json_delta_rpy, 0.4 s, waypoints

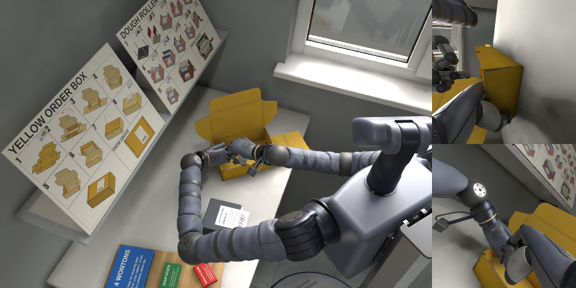R 525 142 102, 35 21 -91, 88 27 40, 0, tips 21 44 81, 17 47 124, 6 43 75, -10 40 66, -22 39 60. L 622 145 30, 71 -28 -64, 38 92 2, 15, tips 16 -32 124, 21 -62 126, 4 -62 125, -13 -62 122, -27 -65 109. Base. Camera -261 660 1286, 56 -33 -76, -51 -86 0

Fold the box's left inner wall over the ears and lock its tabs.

{"right": {"position": {"x": -16.2, "y": -62.9, "z": 29.7}, "rotation": {"roll": -2.4, "pitch": 0.2, "yaw": 4.7}, "thumb": {"thumb_x": 0.3, "thumb_y": 0.7, "thumb_z": 0.5}, "index": {"index_x": 0.0, "index_y": -0.5, "index_z": -0.1}, "middle": {"middle_x": 0.0, "middle_y": 0.0, "middle_z": -0.1}, "ring": {"ring_x": 0.0, "ring_y": 0.0, "ring_z": -0.1}, "little": {"little_x": -0.2, "little_y": 0.0, "little_z": 0.5}}, "left": {"position": {"x": -5.0, "y": 0.3, "z": 1.9}, "rotation": {"roll": 0.2, "pitch": -0.4, "yaw": -0.7}, "grip": 0.15, "thumb": {"thumb_x": -0.7, "thumb_y": -0.8, "thumb_z": -0.1}, "index": {"index_x": 0.0, "index_y": 0.1, "index_z": 0.0}, "ring": {"ring_x": 0.0, "ring_y": -0.1, "ring_z": 0.0}, "little": {"little_x": -0.1, "little_y": 0.4, "little_z": 0.3}}}
